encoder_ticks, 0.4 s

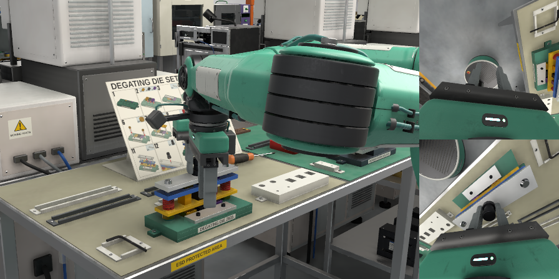R joints 91 5 -92 77 -89 88 120, 605 86 129, 0 0 -100, 73 68 0, 29. L joints 125 71 -123 125 -81 85 -92, 452 354 180, 0 0 -100, 61 -79 0, 35. Torso joints 607. Base. Camera 74 1137 522, 42 -87 -27, -90 -43 1
3080,2101,1000,2927,1034,3048,3411,29,3470,2855,652,3468,1127,3009,998,35,607,0,0,2048

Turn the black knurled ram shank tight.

3080,2100,1000,2924,1035,3049,3419,39,3470,2855,652,3467,1127,3009,997,35,607,0,0,2048
